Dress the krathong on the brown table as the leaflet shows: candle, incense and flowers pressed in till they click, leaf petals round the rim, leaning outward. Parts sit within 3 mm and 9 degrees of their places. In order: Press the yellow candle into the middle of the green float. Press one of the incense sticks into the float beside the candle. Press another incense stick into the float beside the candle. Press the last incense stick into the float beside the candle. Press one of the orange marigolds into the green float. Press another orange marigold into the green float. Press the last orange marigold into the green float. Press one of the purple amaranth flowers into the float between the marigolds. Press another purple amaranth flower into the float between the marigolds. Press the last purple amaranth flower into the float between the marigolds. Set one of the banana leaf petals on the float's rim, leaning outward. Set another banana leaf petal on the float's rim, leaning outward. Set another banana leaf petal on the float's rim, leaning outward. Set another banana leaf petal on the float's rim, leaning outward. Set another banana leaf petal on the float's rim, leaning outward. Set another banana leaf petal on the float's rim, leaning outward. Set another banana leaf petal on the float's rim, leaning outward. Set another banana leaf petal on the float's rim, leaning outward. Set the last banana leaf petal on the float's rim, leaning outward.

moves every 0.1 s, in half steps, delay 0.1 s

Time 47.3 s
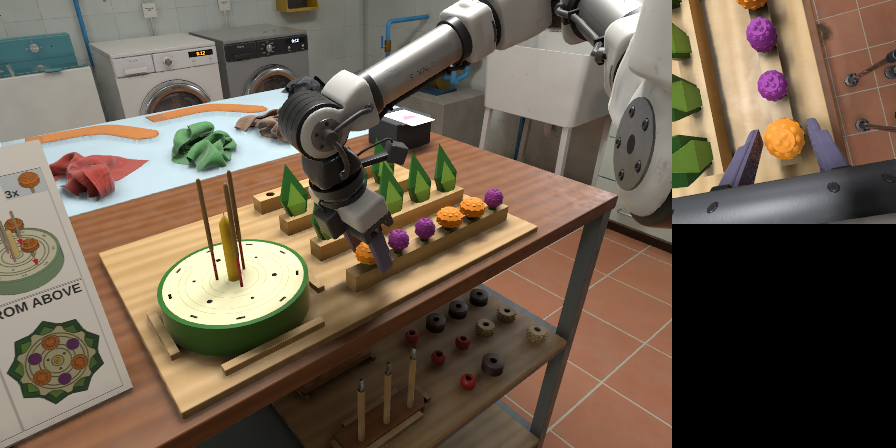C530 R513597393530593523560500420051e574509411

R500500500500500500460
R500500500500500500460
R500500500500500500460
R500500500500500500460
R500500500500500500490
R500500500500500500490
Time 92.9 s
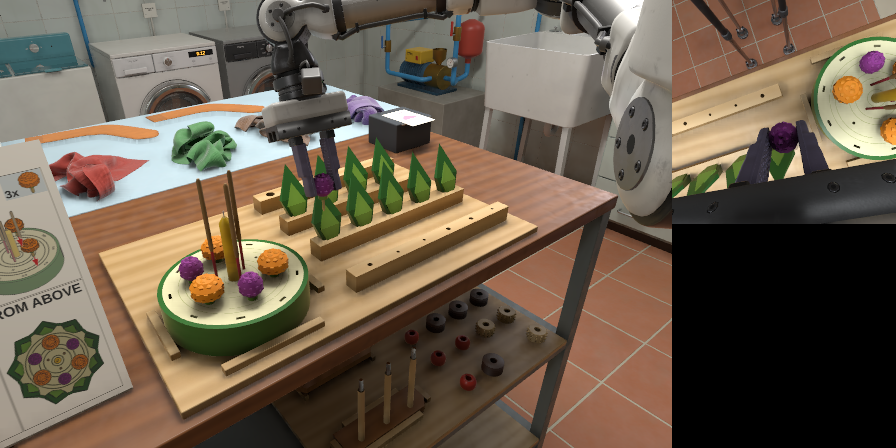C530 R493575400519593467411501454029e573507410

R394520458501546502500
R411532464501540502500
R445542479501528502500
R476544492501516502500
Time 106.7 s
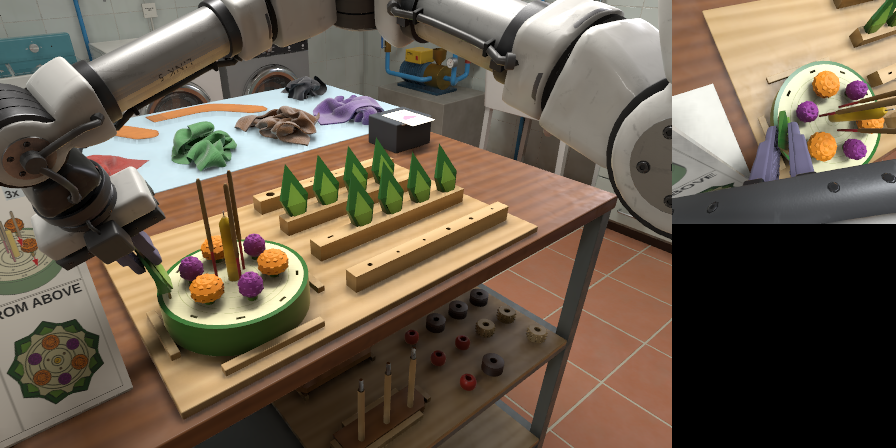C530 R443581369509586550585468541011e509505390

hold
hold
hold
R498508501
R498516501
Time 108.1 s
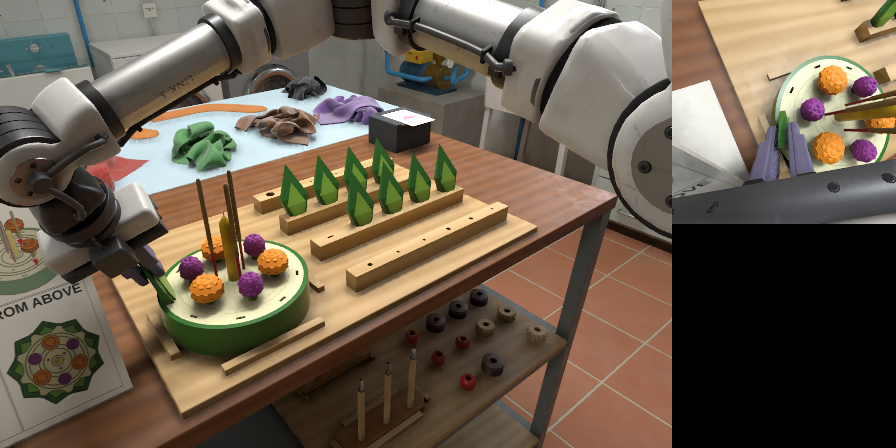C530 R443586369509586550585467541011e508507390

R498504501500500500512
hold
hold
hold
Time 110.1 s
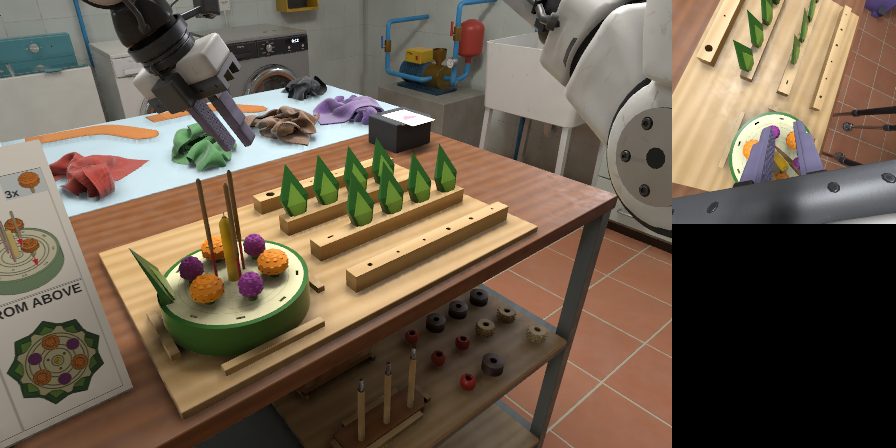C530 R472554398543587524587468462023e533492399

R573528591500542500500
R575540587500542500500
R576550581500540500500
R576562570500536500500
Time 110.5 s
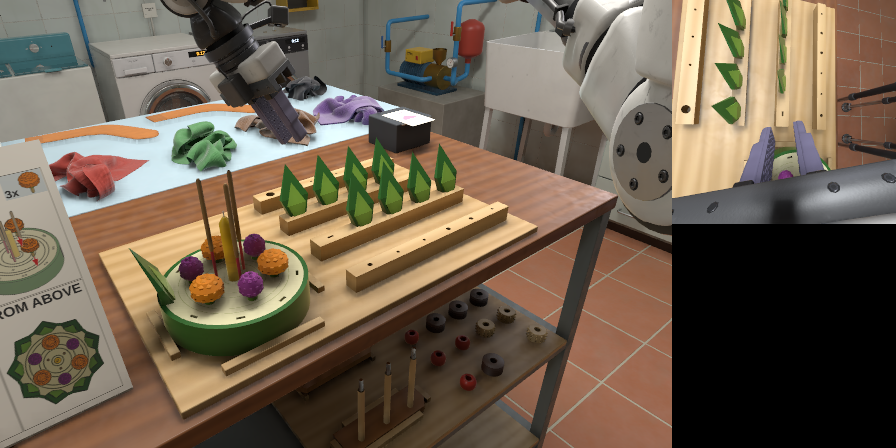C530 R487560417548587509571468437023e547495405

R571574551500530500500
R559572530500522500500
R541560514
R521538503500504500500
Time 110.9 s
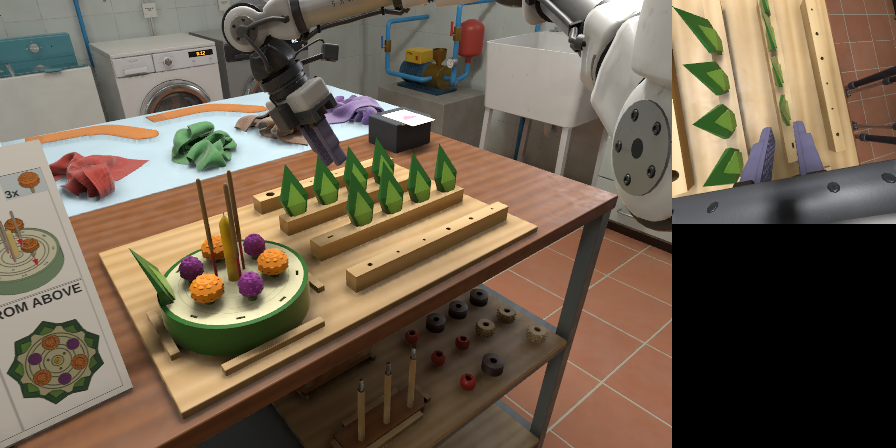C530 R501574426549587499557468425023e558502409

R509516499
hold
hold
hold
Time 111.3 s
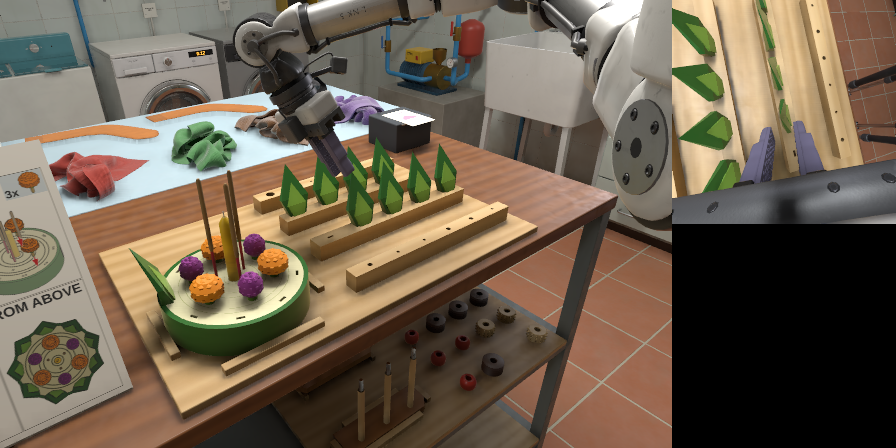C530 R503578426549587499557467424023e561505410

R510518501501500504500
R519536499
R526548499499500503500
R526550499
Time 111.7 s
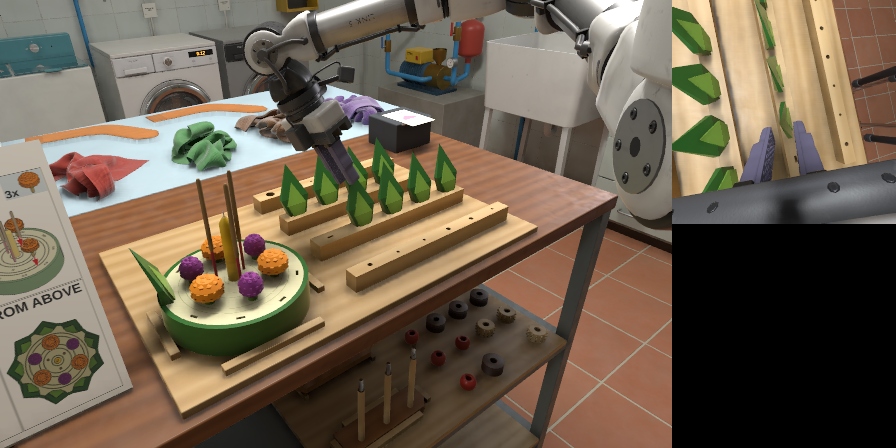C530 R506582426547588499558469424023e563506410

R522542500
R514528500
hold
R502504499
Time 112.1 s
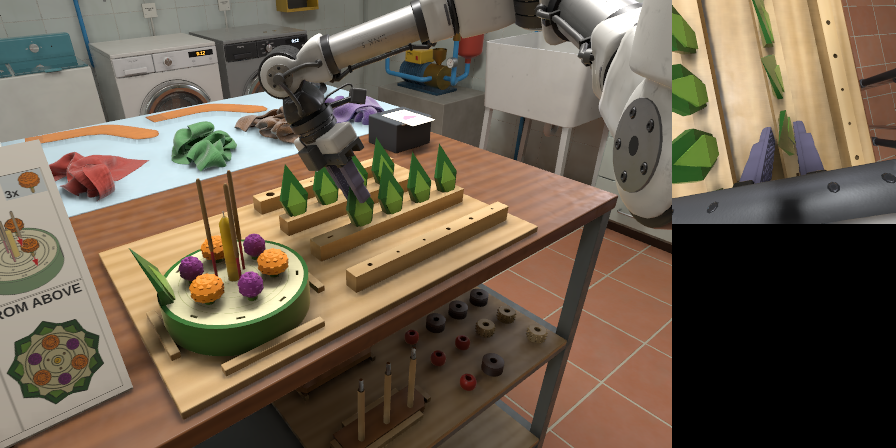C530 R509590426547588499558469425023e567509411

hold
hold
R500500500500500500477
hold
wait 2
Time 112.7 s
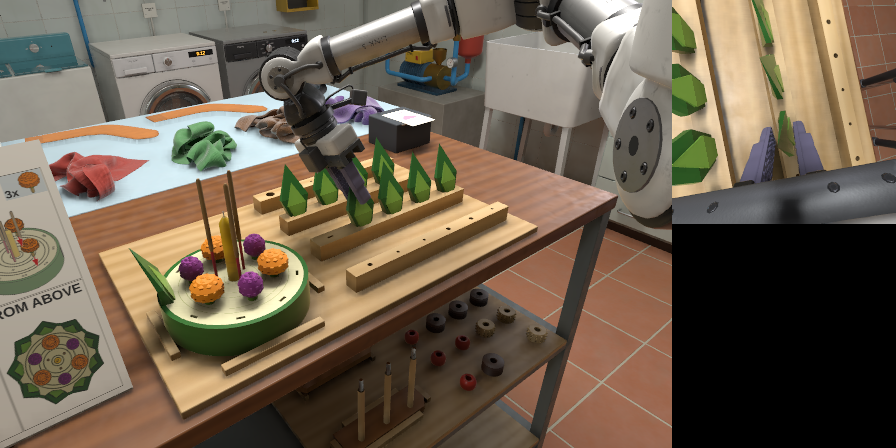C530 R509590426547588499558469425016e567510411

hold
hold
R500496500
R500478500
R500456500500496500500
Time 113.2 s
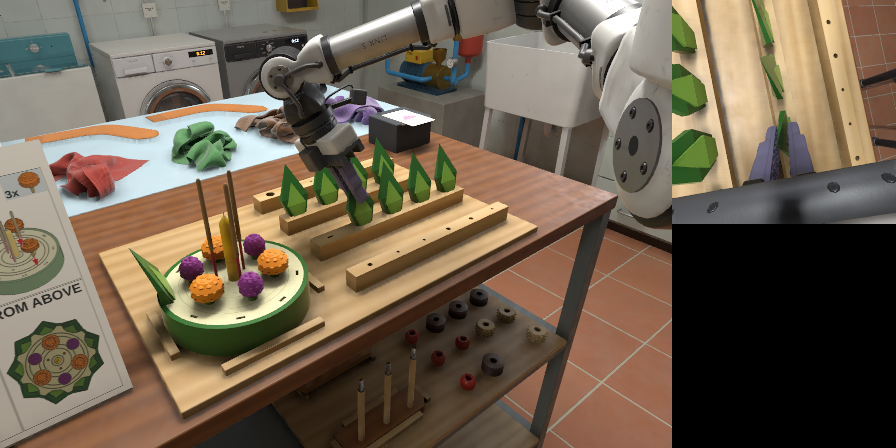C530 R509590426547589499558469425011e567510411

R499436491500484500500
R495426482500468500500
R489434459500452500500
R484450436500442500500
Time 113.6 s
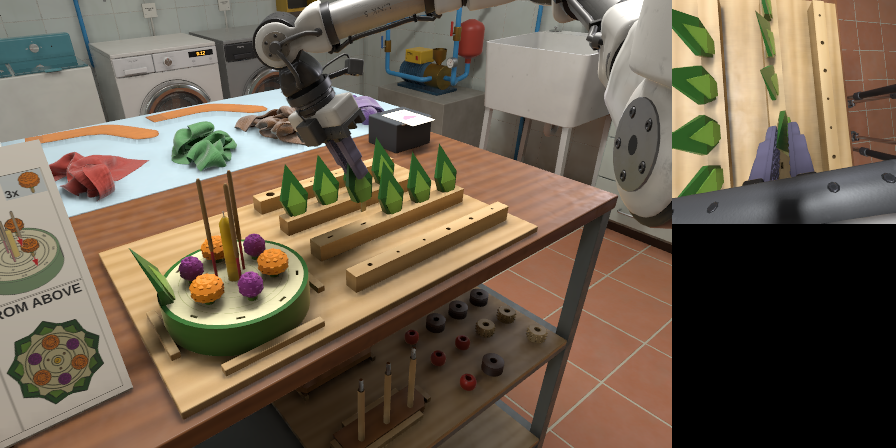C530 R509576423546589507569469435011e568502409

R478466421500438500500
R475474416501438497500
R470482412499438498500
R467484411500438500500
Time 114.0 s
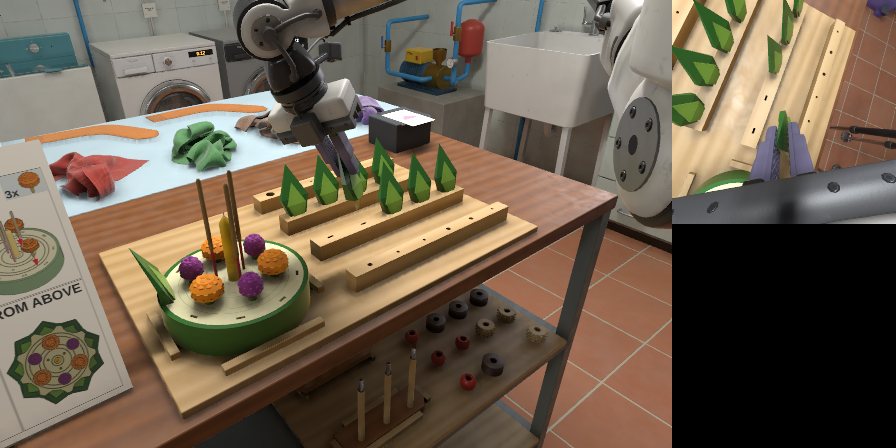C530 R504569407539588526590469471011e568494406

R464486411500438500500
R460486411500438500500
R454488413500438500500
R447488415500438500500
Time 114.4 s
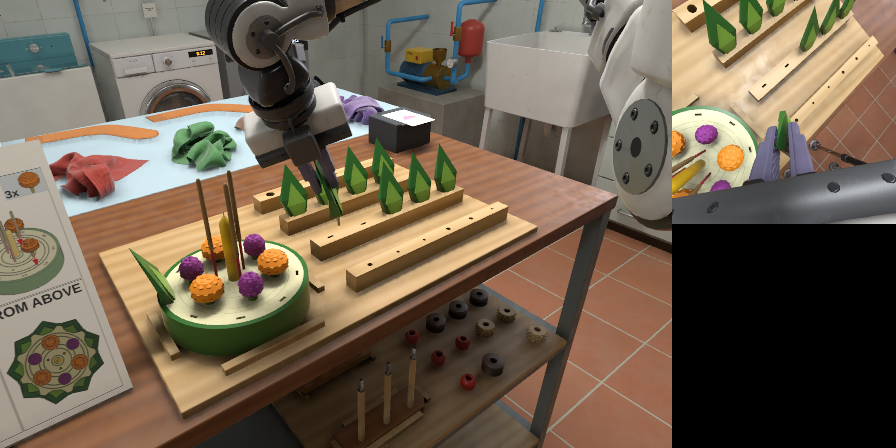C530 R496566388523588541594469514011e561491405

R439490416500440500500
R433492418499440498500e428526500
R424496423500440500500e423546504
R417500430498442501500e423538496
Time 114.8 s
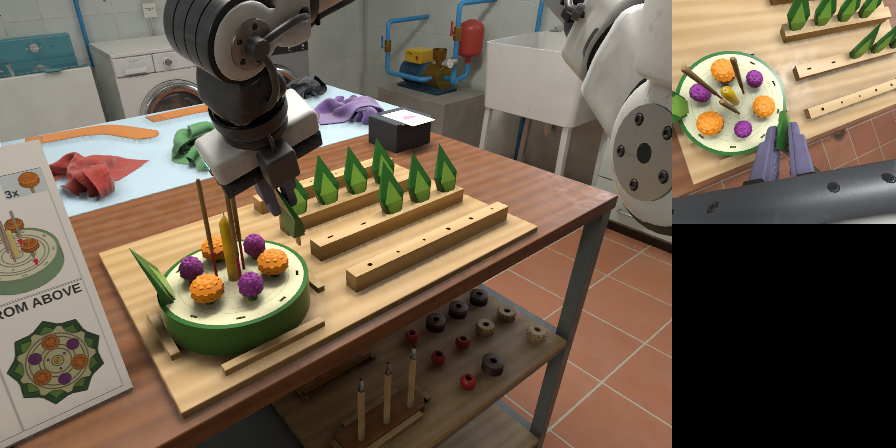C530 R483564371504588547579468553011e548491403

R407506440500444500500e422522485
R400518449500446500500
R404536465500450500500
R417550481499458503500
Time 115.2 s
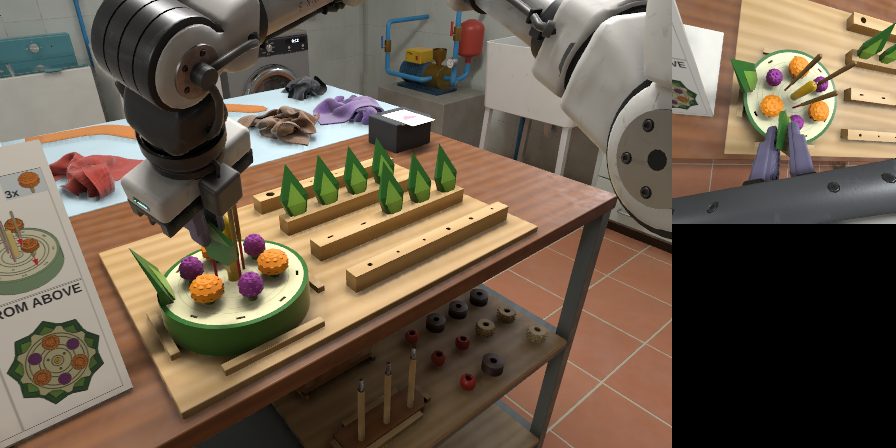C530 R464567359486588545552468579011e531498401

R449554493499472503500
R478546500499484503500
R495528503
hold
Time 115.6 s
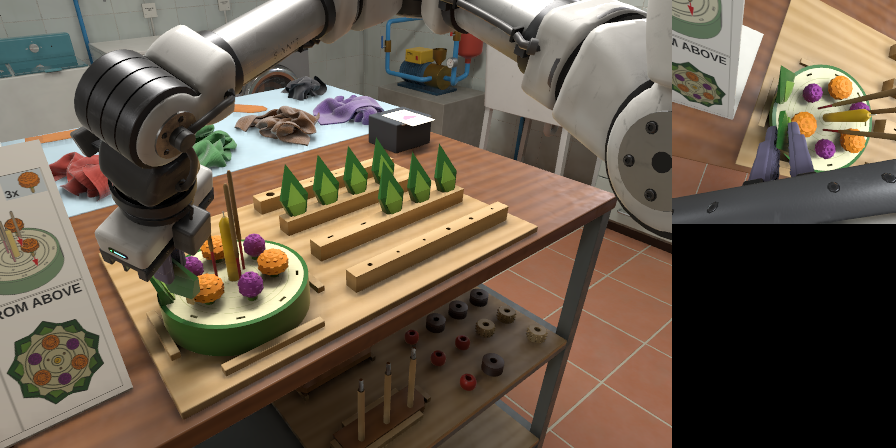C530 R455577357477588541537469588011e525504400

hold
R500500500
R500502500
R500508500498500497500
R500514500495500496500
R500518500
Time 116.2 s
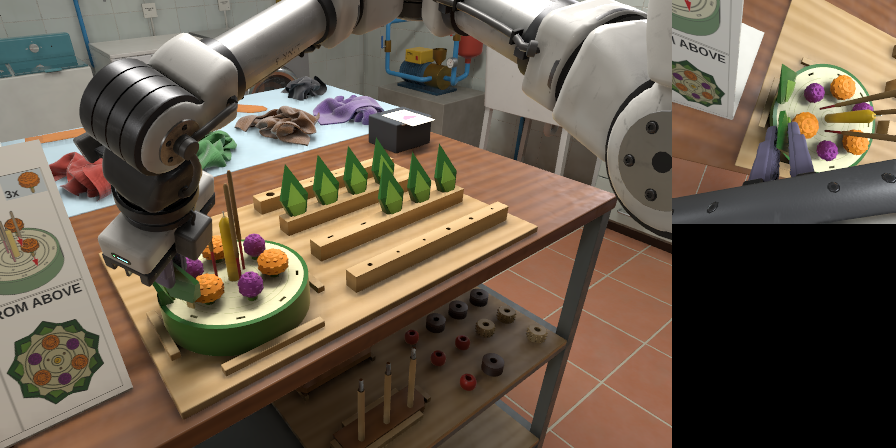C530 R455578357477589541537469588011e525505400

R501520502
R500520500
R500520500
R500520500
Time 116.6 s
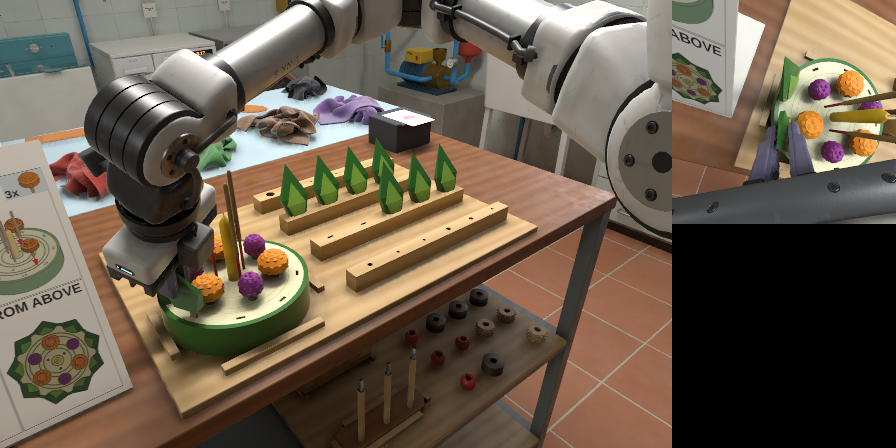C530 R455582357478589539537470588011e525507401

R500520500
R500516500
R500510500
R500504500
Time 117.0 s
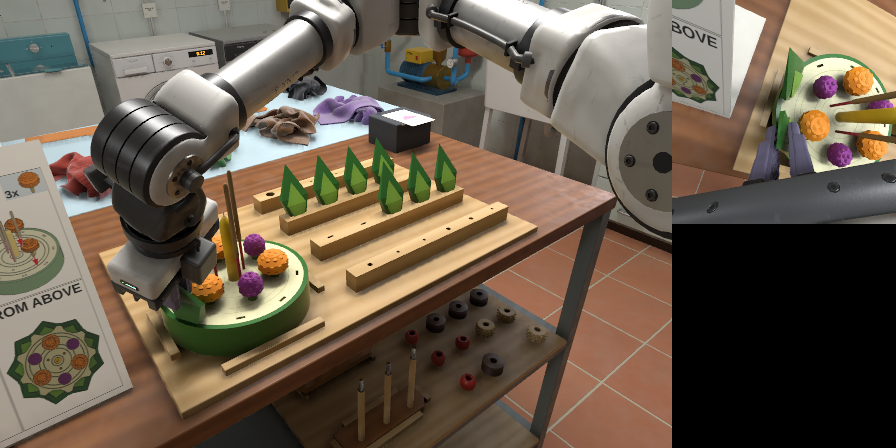C530 R455586357478589539537470588011e524509401

hold
hold
R500502500499502498514
R500502500499502498512
R500502500500500500500
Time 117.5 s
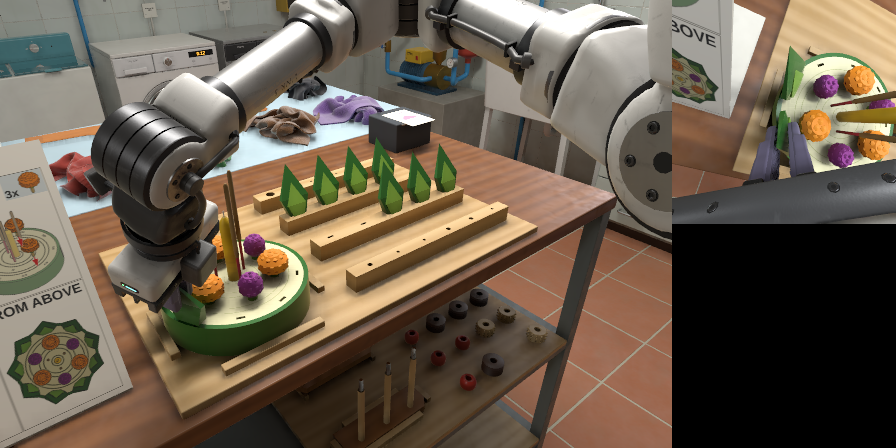C530 R455586357479590539537470588011e524509401

hold
hold
hold
R502490496
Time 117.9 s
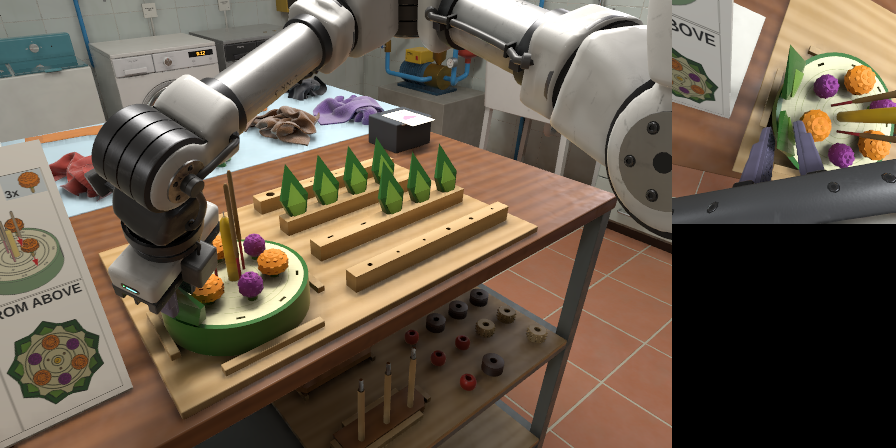C530 R455586357478589539537470588023e524509401

R507472488
R514446478500504500500
R522422471499508498500e502468492
R528408484499518498500e513458494
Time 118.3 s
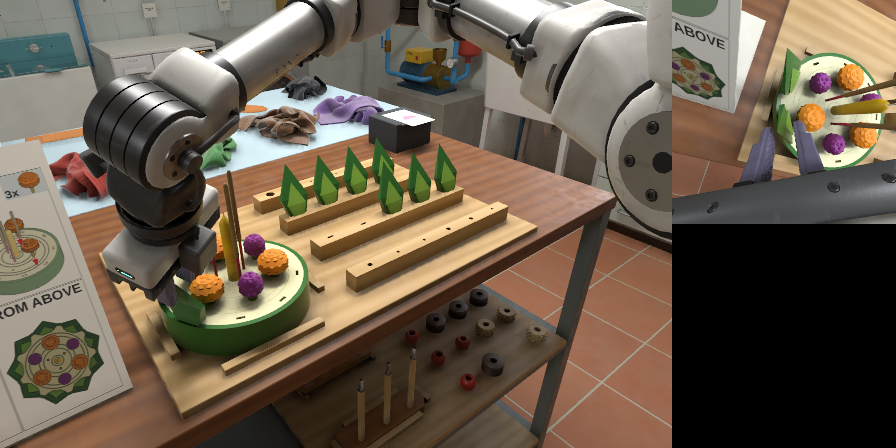C530 R457578354479589540539470587023e524506400

R533408514499530498500e527456497
R534420547498544497500
R533434574499552496500
R528452592499556496500
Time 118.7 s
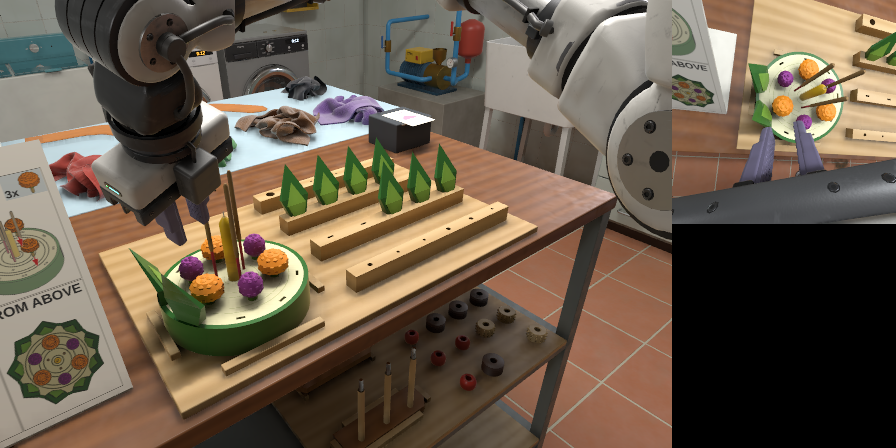C530 R463561359490590542558471576023e529498400

R523466598499556496500
R517478600498558497500
R514486599498560497500
R513494598498560497500
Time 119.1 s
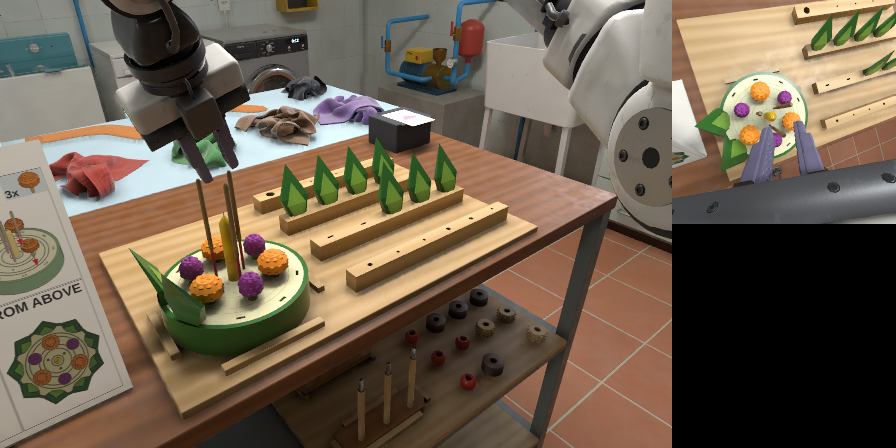C530 R467554379510591541583470547023e538494402

R512500596498560497500
R509504593496560498500
R507508592497562499500
R505514590497562499500
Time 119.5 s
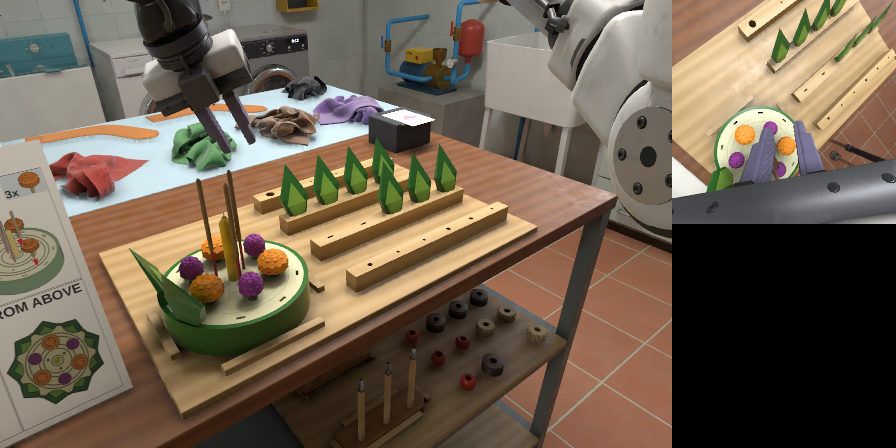C530 R470554399528591530595468508023e541496403

R505520590497560499500
R506526588497560499500
R506530588498560501500e484514501
R506536585498560501500e480516499
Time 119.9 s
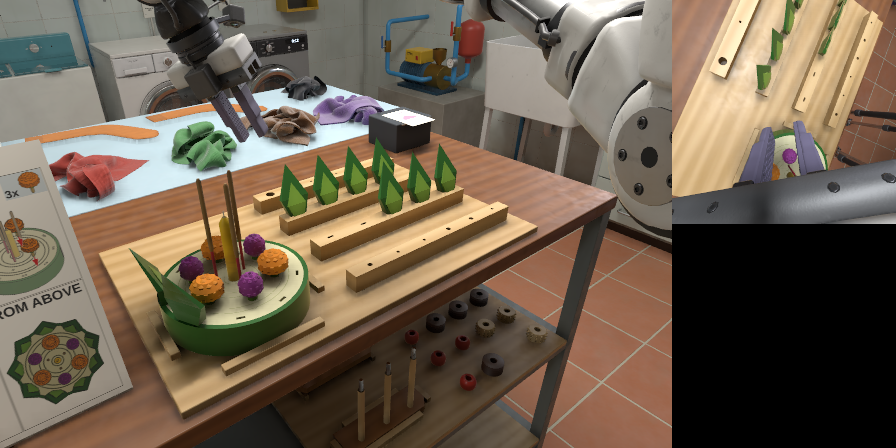C530 R471558417538592513589468467023e539501405

R508540584498560501500
R510554575497556502500e479540505
R514562563498552504500e484532506
R515560540499540503500e497528507
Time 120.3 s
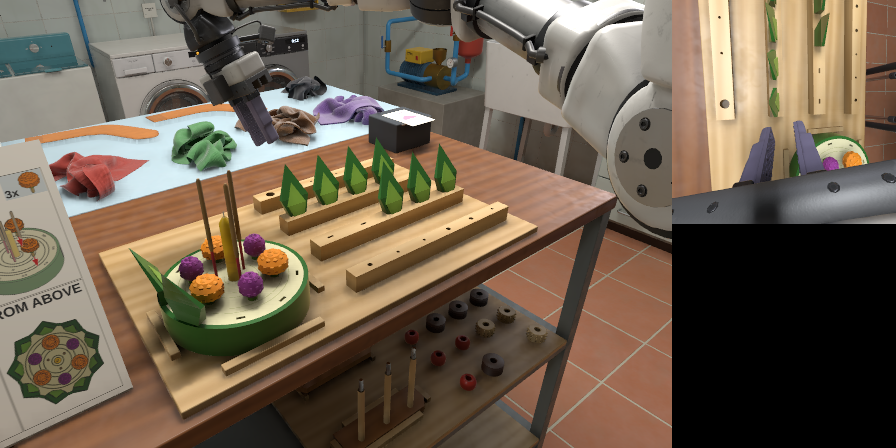C530 R473568434539592494567467434023e535506405

R516550516501522502500e508522509
R510536501501510502500
R506516498
R502502499500500500500
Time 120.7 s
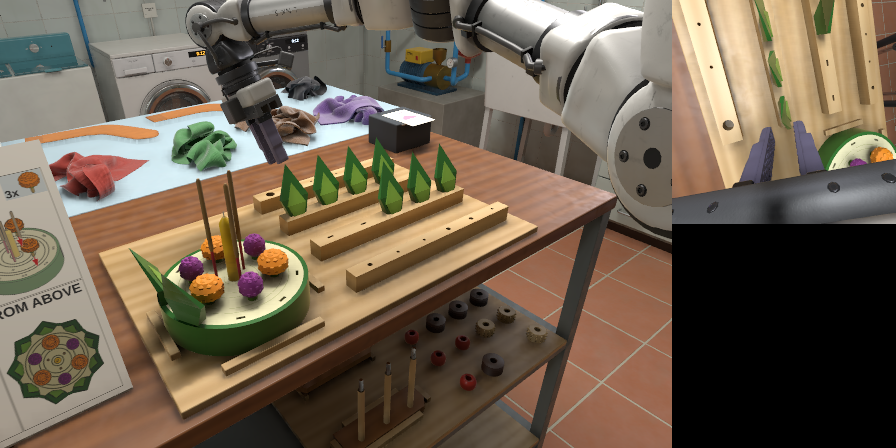C530 R475577437536592488556468424023e535511406

hold
hold
R508520497
R516540494
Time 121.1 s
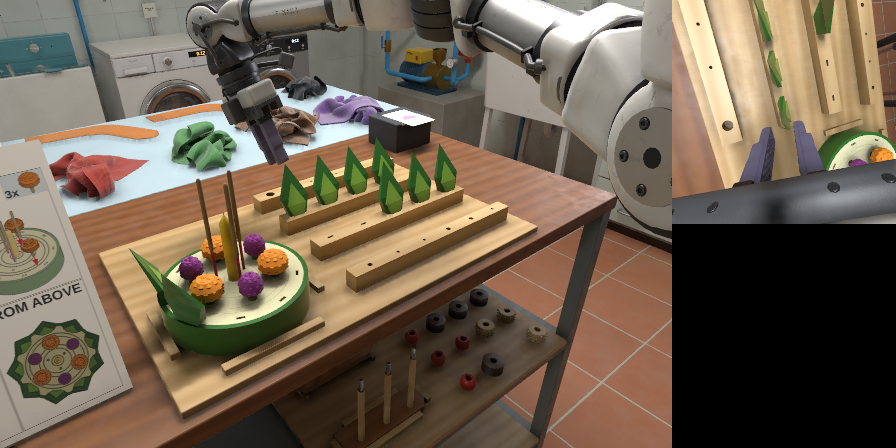C530 R476577437537592488557468424023e535511407

R520554494
R520554494
R516542494
R511528495
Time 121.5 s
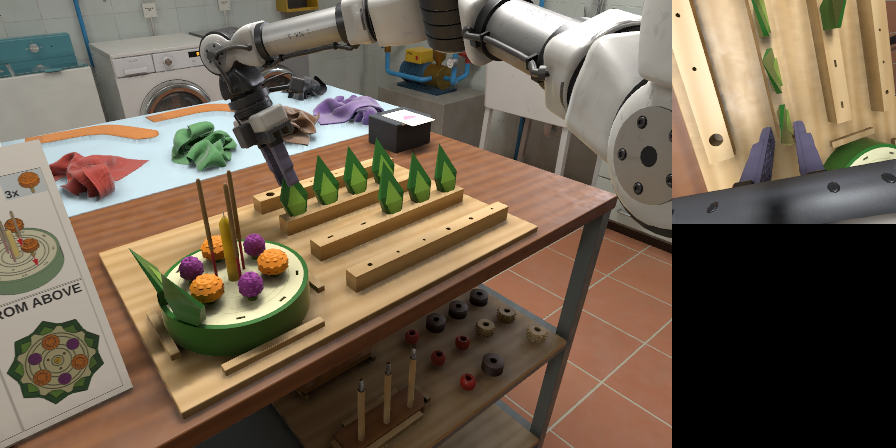C530 R480588436537592488557467424023e539515409

R506514498
hold
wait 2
R500498500500500500477
hold
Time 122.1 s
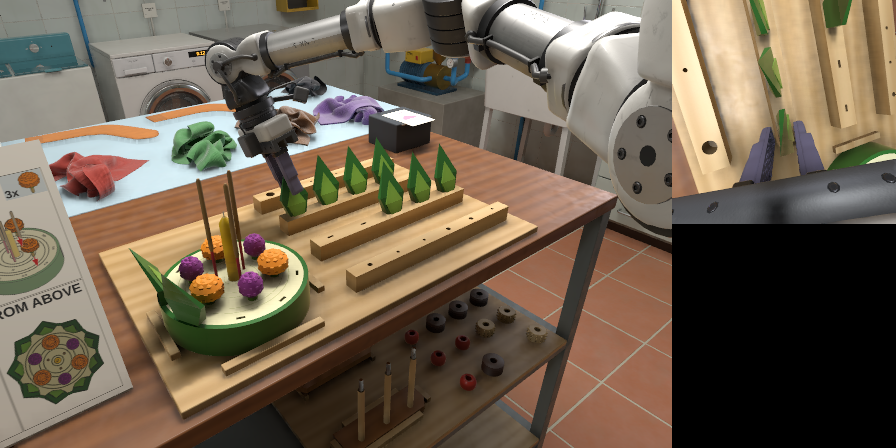C530 R481591436537592488557468424023e541516409

R500500500
hold
hold
hold
R500488500
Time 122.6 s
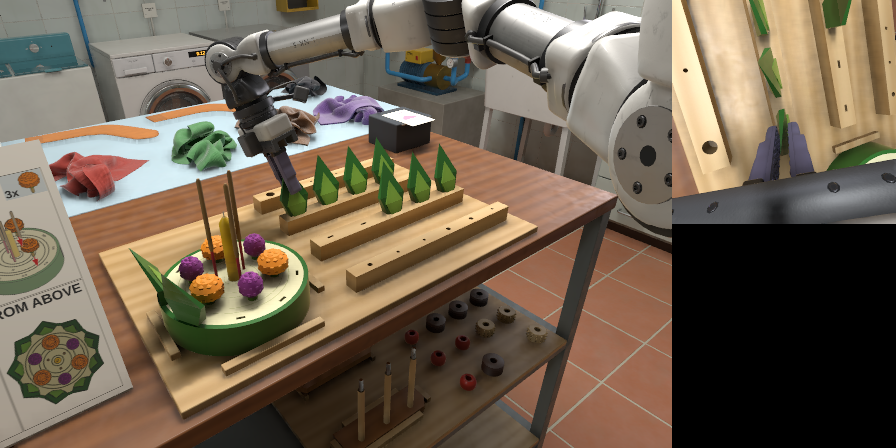C530 R481590436537592488557468424011e541516409

R500466500
R503442493500490500500
R509428484500470500500
R516430470500452500500
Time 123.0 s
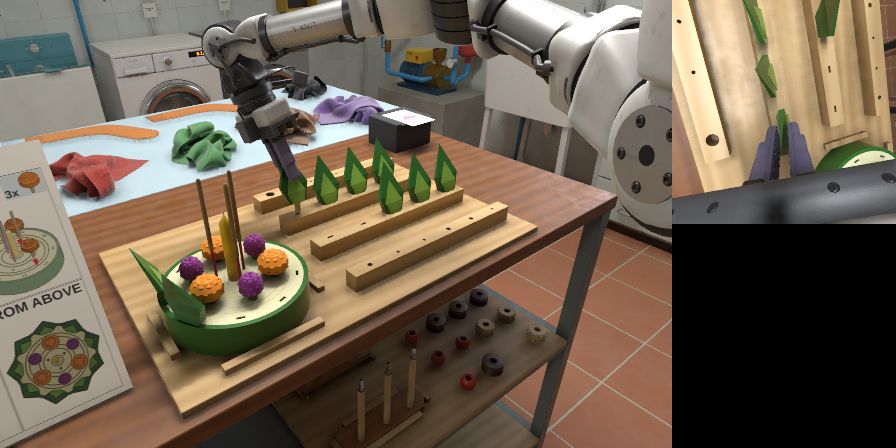C530 R481582435537592490561468427011e542513409

R521444452500438500500
R522458437499432498500
R521468431499430498500
R518476430499430498500
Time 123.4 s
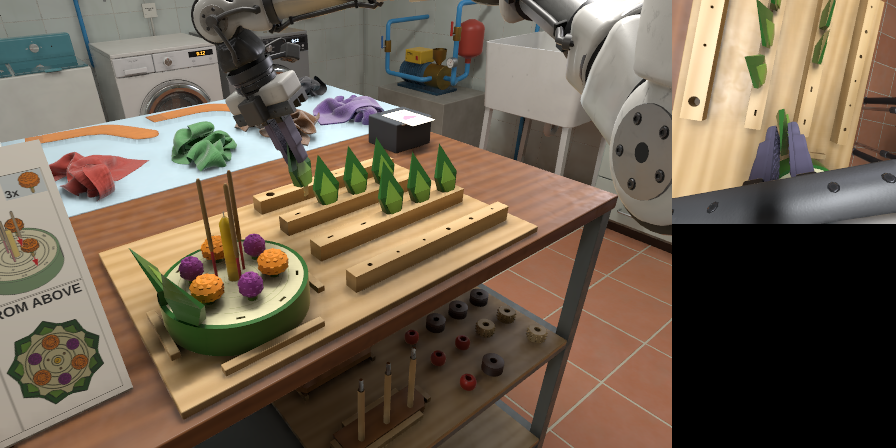C530 R485571424538592507586468461011e550501408

R512480429500428500500
R507484428500428500500
R504486427500428500500e528500503
R500488428499430498500e523510506
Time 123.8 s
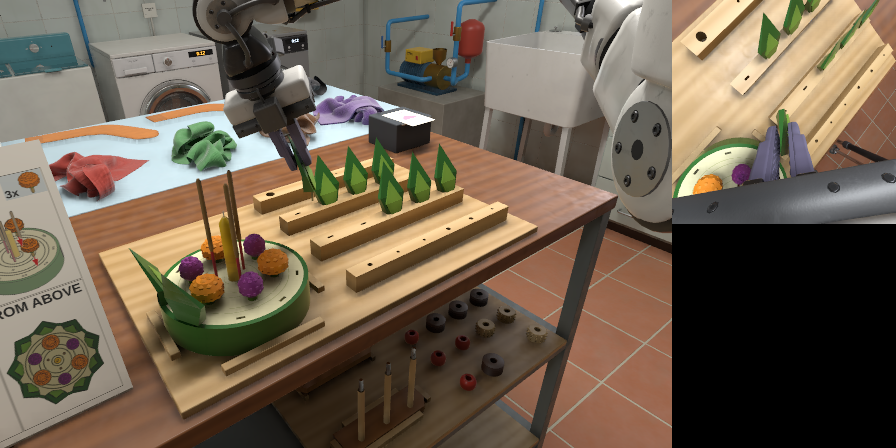C530 R488567409529592525594468509011e558494406

R497490427499430498500e517504503
R493492425500428500500
R490494425500428500500
R486498425500430500500
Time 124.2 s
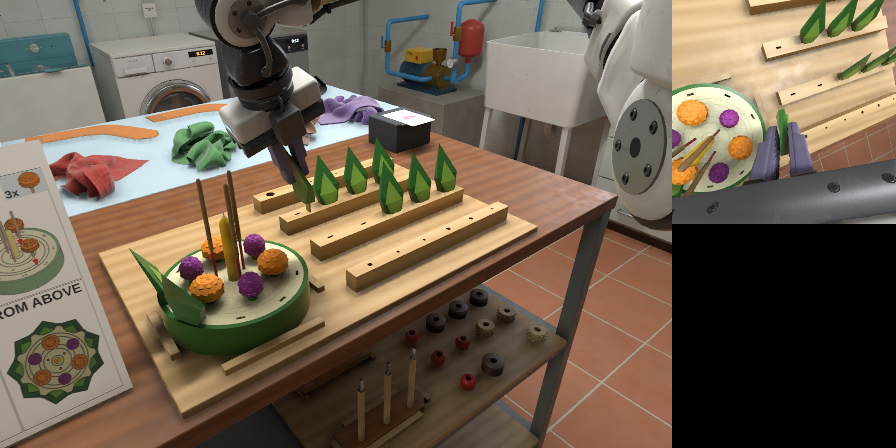C530 R487565394513592537577467555011e561495406

R482500423499430498500e490536514
R478502421497428499500e487546516
R472506420498428501500e481534511
R470510419500430500500
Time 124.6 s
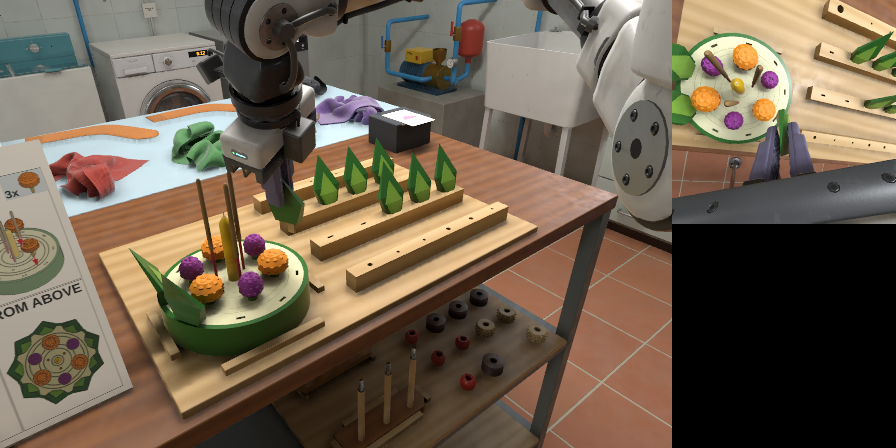C530 R483565378494592538539468586011e560500408

R464516418500430500500
R460526423498432501500
R459540431498434501500
R465546449498448501500
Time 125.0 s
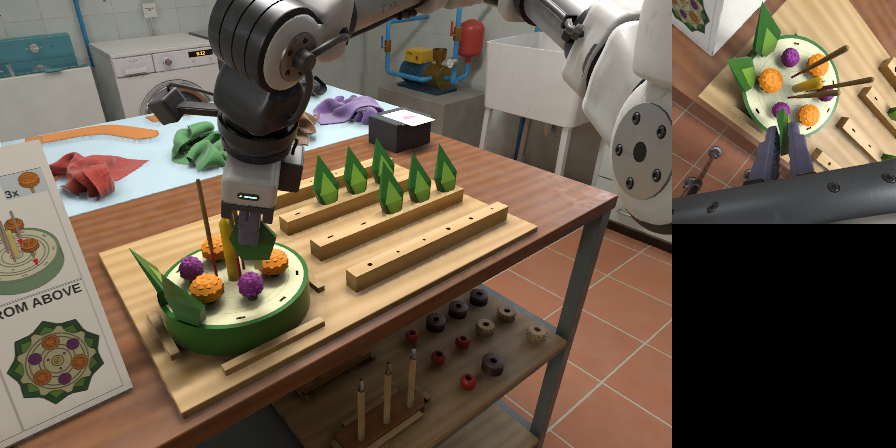C530 R476569361476592530493468594011e553503408

R480546470500466500500
R492534488500484500500
R499516498
hold
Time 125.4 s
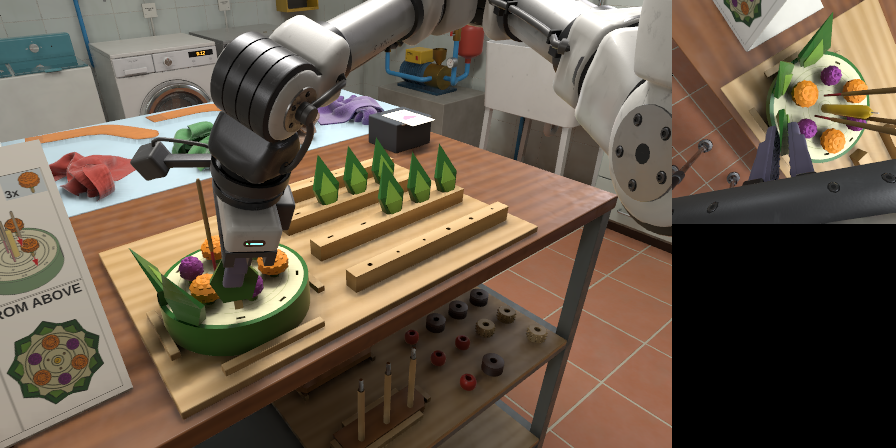C530 R472577355470593524473468591011e548508409

R500500500500500500500
hold
R498504501
R498512501
R498516501
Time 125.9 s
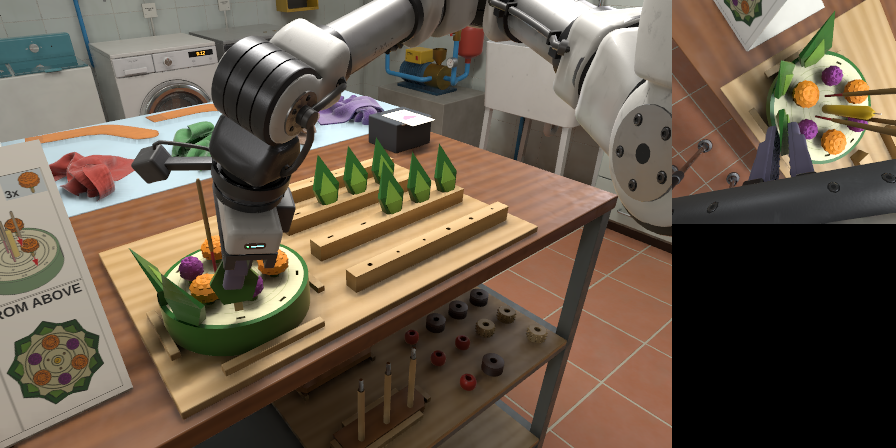C530 R472578356470592524473468591011e548509409

R500518500
R500516500
R500514500
R500508500
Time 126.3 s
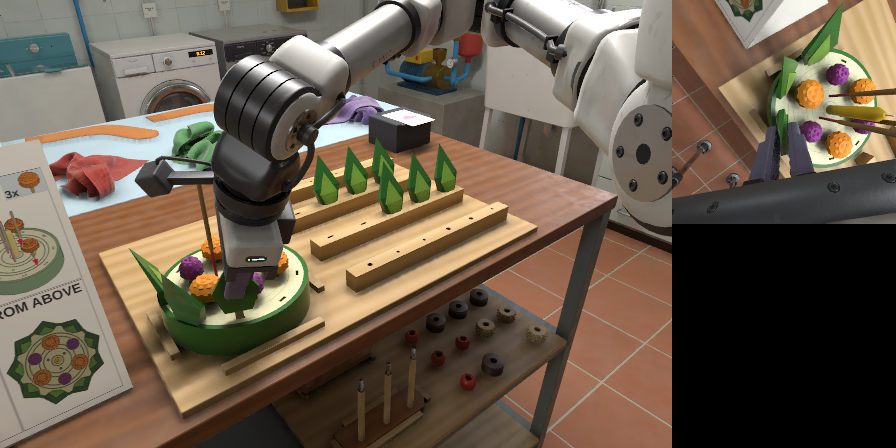C530 R472581355470593524473468591011e547510409

hold
hold
R498508501
R498516501
R498518501e498516504
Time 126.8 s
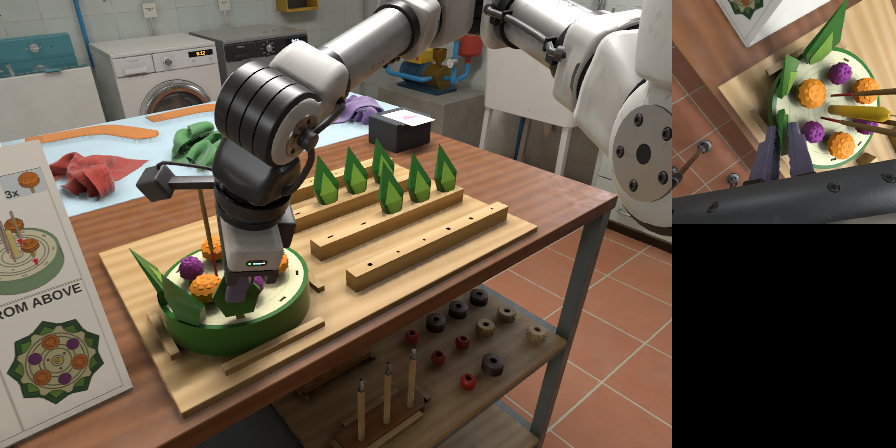C530 R472583355470593523473468591011e547511410

R498514501
R498512501
R498508501
R498506501
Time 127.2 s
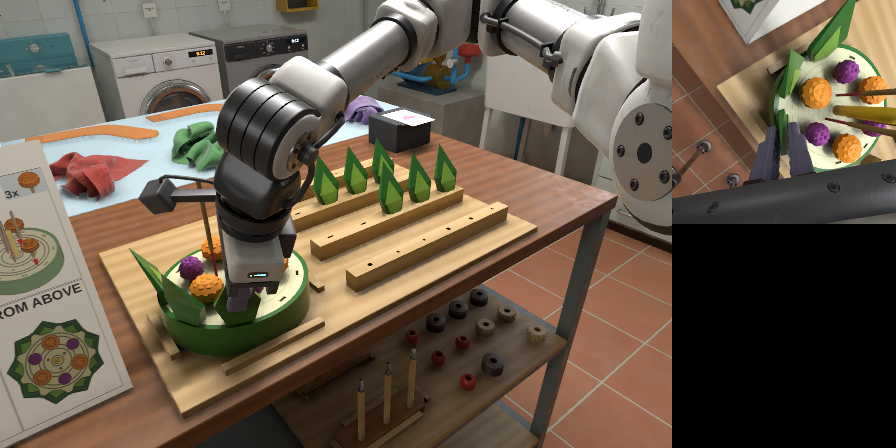C530 R472586355471593523473468591011e546513410

hold
hold
R499504503498500501514
R499504503498500501512
hold
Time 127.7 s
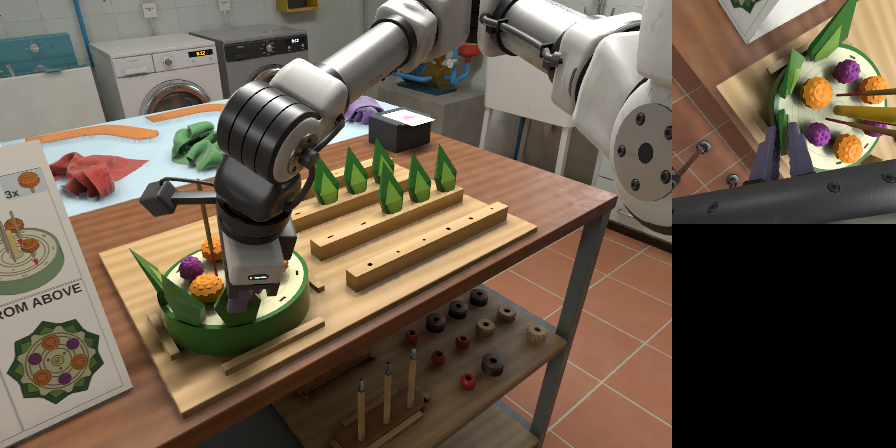C530 R472586355470593524473468591011e546513410

hold
R504488495
R510468491
R519444485500508500500
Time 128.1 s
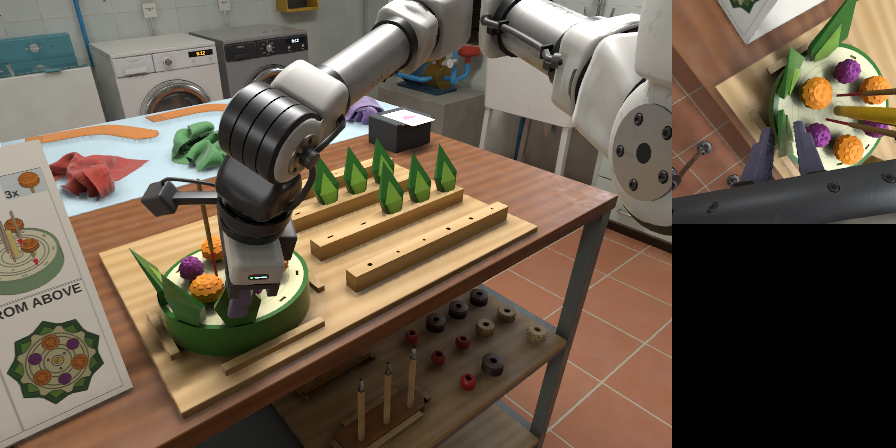C530 R472586355470593523473469591023e546513410

R527426482498520501500
R533418480496538501500
R536420485493554500500
R538428492493564500500
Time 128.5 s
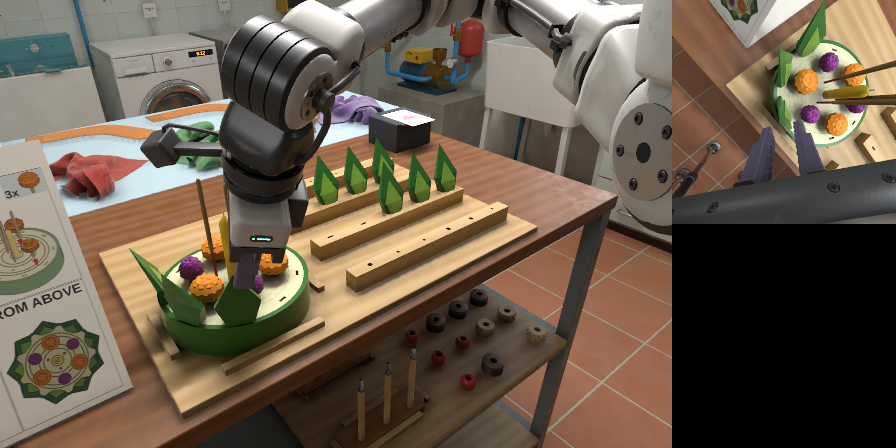C530 R477572352473593526486470594023e547505408

R538436499493568500500e502460489
R536446507492570503500e510468491
R537454516492572503500
R534462523493572504500
